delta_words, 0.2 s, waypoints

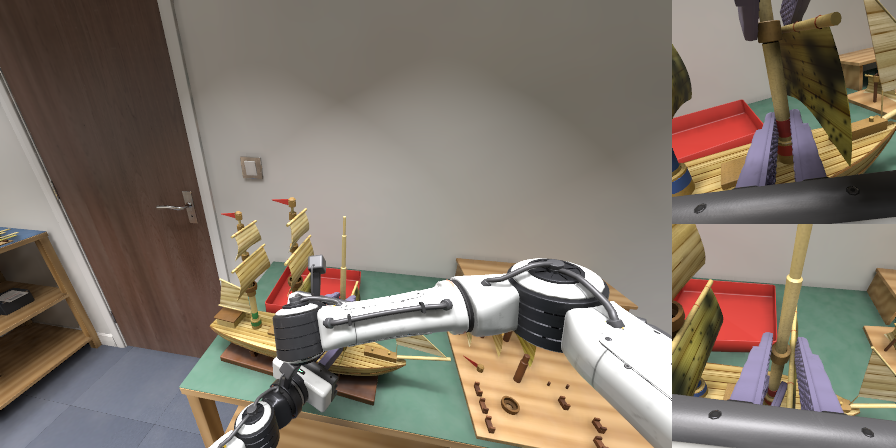R 18 387 455, 25 50 83, 96 0 -29, 26. L 14 491 456, 54 9 83, 84 0 -55, 15. Base. Camera 623, 0 40 92, 100 0 0

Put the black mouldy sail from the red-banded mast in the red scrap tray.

R up 50 close 26 L right 1 up 1 near 1 tipaway 0 close 15 B500500499
